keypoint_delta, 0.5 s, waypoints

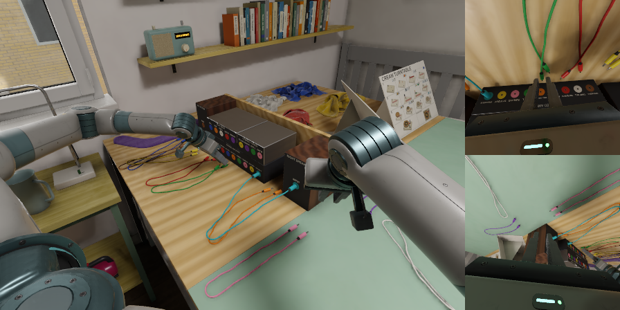R 195 393 433, 12 82 56, -98 -1 22, 21. L -78 558 859, 41 82 39, -69 0 73, 19. Base. Camera 595, -3 53 85, 100 7 0

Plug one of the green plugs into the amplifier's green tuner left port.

R500500500 L499520504509499494505500490 B500500500
